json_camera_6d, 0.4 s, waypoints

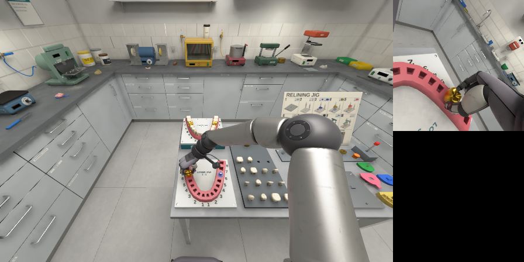R -38 187 587, 0 74 67, -96 18 -20, 17, tips 13 18 105, 12 56 105, 6 38 53, -8 36 47. Base. Camera 566, 0 -74 -67
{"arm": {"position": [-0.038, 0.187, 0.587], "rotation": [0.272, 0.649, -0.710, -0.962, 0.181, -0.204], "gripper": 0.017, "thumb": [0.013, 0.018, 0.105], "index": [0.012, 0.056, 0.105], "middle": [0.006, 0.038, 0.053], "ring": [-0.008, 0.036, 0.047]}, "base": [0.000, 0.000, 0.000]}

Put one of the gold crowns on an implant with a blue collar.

{"arm": {"position": [-0.038, 0.188, 0.589], "rotation": [0.272, 0.649, -0.711, -0.962, 0.180, -0.204], "gripper": 0.022, "thumb": [0.013, 0.013, 0.105], "index": [0.013, 0.060, 0.106], "middle": [0.006, 0.038, 0.053], "ring": [-0.008, 0.035, 0.047]}, "base": [0.000, 0.000, 0.000]}
